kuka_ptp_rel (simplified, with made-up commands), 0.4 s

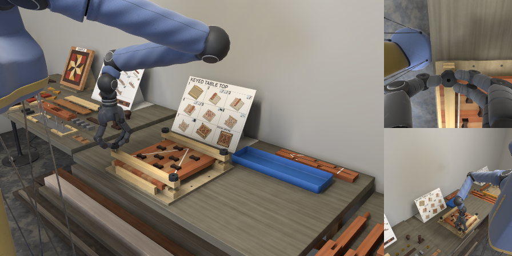R joints 57 52 -96 132 -79 -37 -162, 405 -237 105, 0 0 -100, 87 -50 0, 23, tips 0 -24 158, 15 22 160, -15 22 161. Torso joints 896. Base. Camera -777 -992 724, 88 31 -37, 32 -95 -2

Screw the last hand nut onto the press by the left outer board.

PTP_REL {A1 2.32, A2 -0.85, A3 -4.30, A4 -0.63, A5 2.21, A6 -1.41, A7 -1.98}
GRIP(8.9)
